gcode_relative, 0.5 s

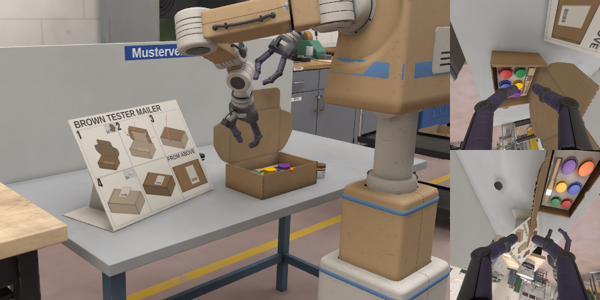R 501 -27 331, 23 53 -82, -97 2 -26, 24, tips 0 -21 146, 0 20 147. L 405 134 169, 29 -40 -87, 95 20 23, 23, tips 0 20 146, 0 -20 146. Base. Camera -700 1246 548, 71 -66 -25, -68 -73 2

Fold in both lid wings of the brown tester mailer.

T1 G91 G1 X0.3 Y0.8 Z-0.1 A0.0 B0.0 C0.0 S24.1
T2 G91 G1 X81.9 Y65.4 Z3.3 A-11.3 B8.2 C4.1 S23.2
